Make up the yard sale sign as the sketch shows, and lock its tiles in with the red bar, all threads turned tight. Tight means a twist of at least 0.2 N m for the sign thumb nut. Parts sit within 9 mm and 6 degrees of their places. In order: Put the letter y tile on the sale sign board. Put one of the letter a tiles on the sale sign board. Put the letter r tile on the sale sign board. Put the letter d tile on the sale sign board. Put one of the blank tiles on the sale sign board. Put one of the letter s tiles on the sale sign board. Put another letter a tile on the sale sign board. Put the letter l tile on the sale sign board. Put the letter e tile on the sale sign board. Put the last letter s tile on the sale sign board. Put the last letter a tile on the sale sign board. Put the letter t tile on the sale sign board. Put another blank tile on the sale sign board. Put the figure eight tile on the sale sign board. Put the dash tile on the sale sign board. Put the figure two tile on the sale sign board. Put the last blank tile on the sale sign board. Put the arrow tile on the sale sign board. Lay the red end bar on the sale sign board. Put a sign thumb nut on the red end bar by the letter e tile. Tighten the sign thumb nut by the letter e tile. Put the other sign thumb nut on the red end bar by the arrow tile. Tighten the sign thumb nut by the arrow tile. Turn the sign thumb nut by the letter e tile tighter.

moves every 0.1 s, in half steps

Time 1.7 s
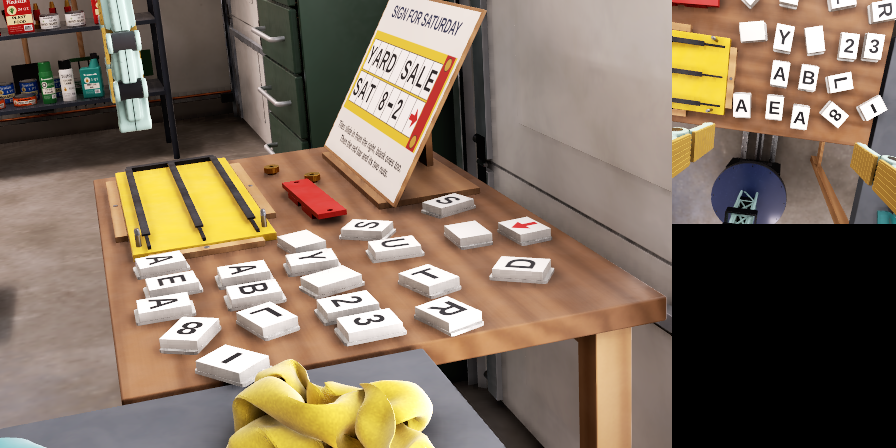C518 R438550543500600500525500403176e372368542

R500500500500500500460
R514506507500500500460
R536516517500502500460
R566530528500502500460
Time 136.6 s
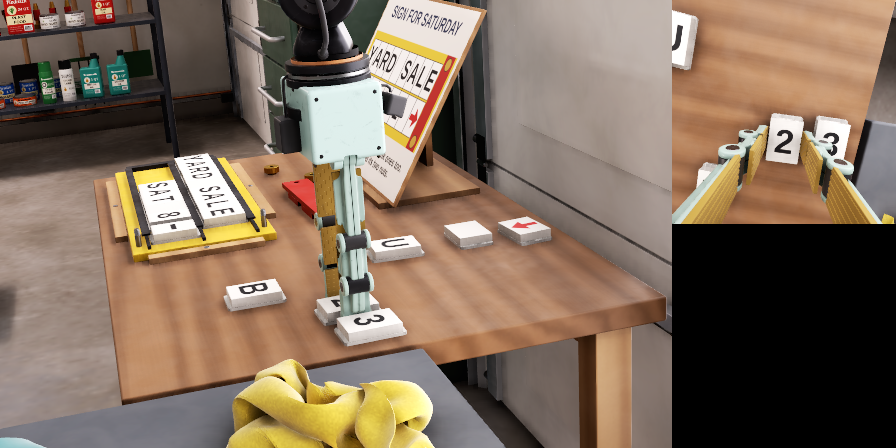C518 R496601522500600500529500404049e417429529

R502500499500500500485
hold
R500500500
hold
hold
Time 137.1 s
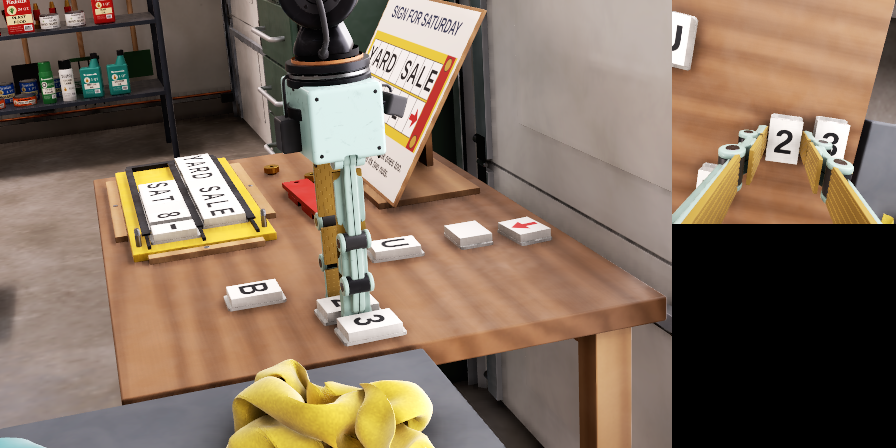C518 R496601522500600500529500404049e417429529

hold
hold
hold
R500498500
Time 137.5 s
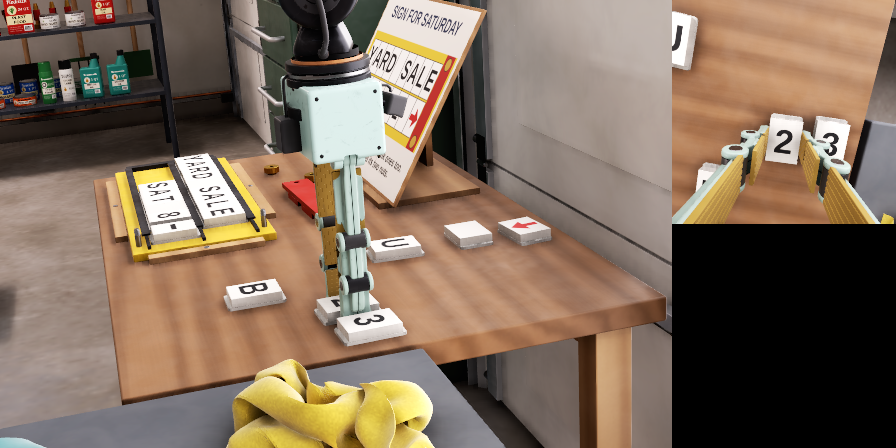C518 R496601522500600500529500404044e417429529

R500482500
R497466503
R483454517
R465452535500502500500
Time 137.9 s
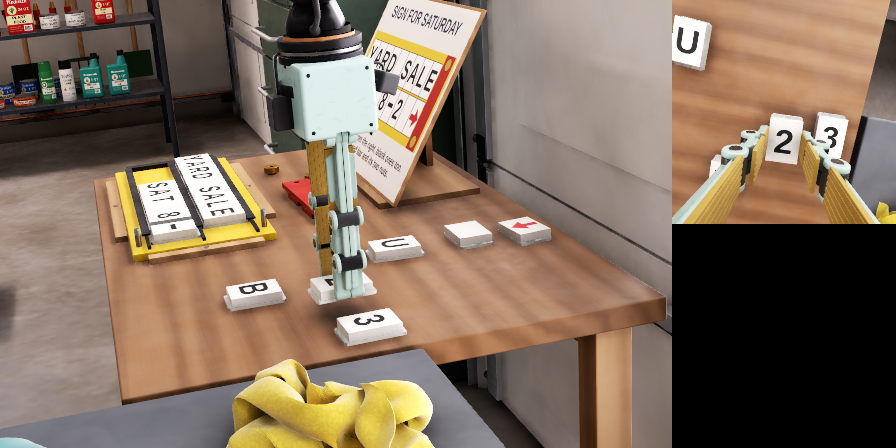C518 R494594525500600500529500404044e414424530

R443456559
R427468575
R423484582
R420494582501502504500
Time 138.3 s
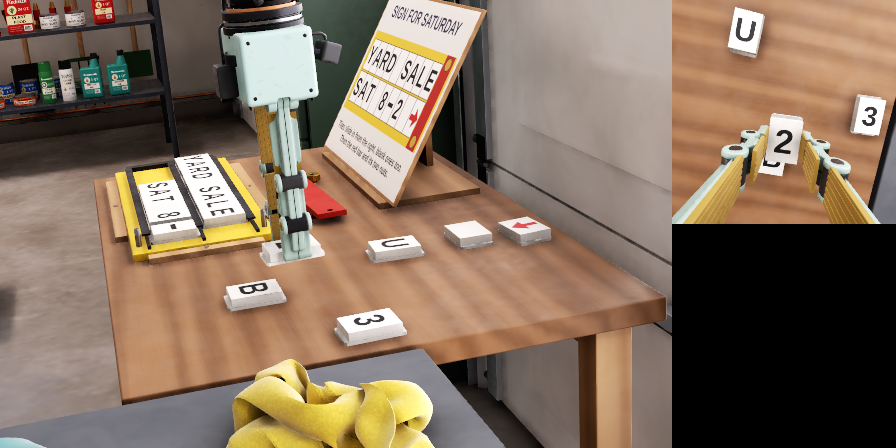C518 R479588541502600499528498404044e404412540

R421500583
R420500582
R420500582502502506500
R421500583
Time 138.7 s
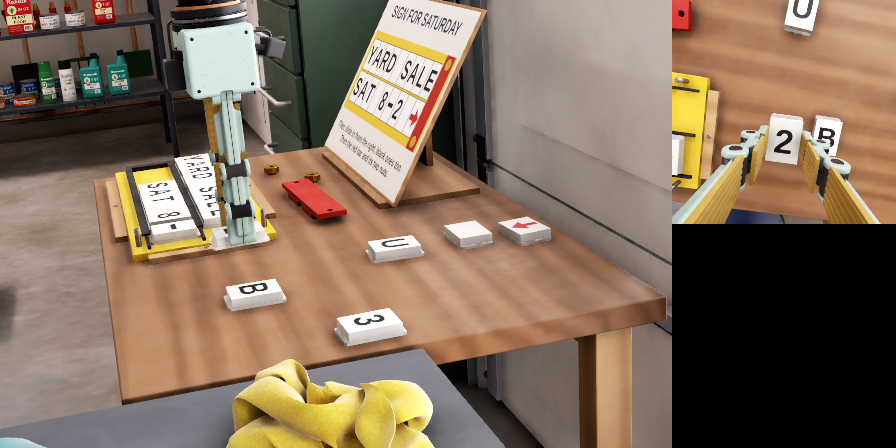C518 R461588559501600499526498403044e397405551

R421502583503502503500
R421502580
R427500575503502503500
R438502566
